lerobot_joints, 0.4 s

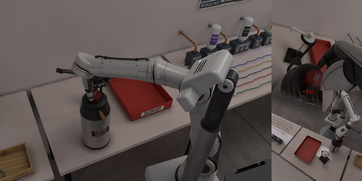R joints -49 11 93 -63 87 63, 515 337 1112, -2 -1 -100, 87 -50 -2, 27, tips 22 33 176, 22 100 177, 9 62 98, -14 57 88, -30 57 79. Torso joints 504. Base. Camera -402 531 1986, 68 -30 -67, -35 -93 7
{"j1.pos": -49.1, "j2.pos": 10.5, "j3.pos": 93.2, "j4.pos": -62.9, "j5.pos": 87.4, "j6.pos": 63.3, "grip.pos": 20, "thumb_x.pos": 21.9, "thumb_y.pos": 32.6, "thumb_z.pos": 176.2, "index_x.pos": 21.7, "index_y.pos": 100.2, "index_z.pos": 177.4, "middle_x.pos": 9.3, "middle_y.pos": 61.6, "middle_z.pos": 98.3, "ring_x.pos": -13.8, "ring_y.pos": 57.4, "ring_z.pos": 88.3, "little_x.pos": -29.8, "little_y.pos": 56.9, "little_z.pos": 79.0, "t1.pos": 504.2, "forward.pos": 0.0, "left.pos": 0.0, "turn_left.pos": 0.0}

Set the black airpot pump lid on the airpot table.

{"j1.pos": -42.6, "j2.pos": -0.4, "j3.pos": 106.1, "j4.pos": -42.8, "j5.pos": 54.8, "j6.pos": 35.7, "grip.pos": 9, "thumb_x.pos": 23.2, "thumb_y.pos": 60.6, "thumb_z.pos": 169.1, "index_x.pos": 25.1, "index_y.pos": 74.2, "index_z.pos": 170.6, "middle_x.pos": 9.3, "middle_y.pos": 61.5, "middle_z.pos": 91.5, "ring_x.pos": -14.2, "ring_y.pos": 58.5, "ring_z.pos": 81.9, "little_x.pos": -29.7, "little_y.pos": 58.1, "little_z.pos": 74.1, "t1.pos": 504.1, "forward.pos": -0.1, "left.pos": 0.0, "turn_left.pos": 0.0}
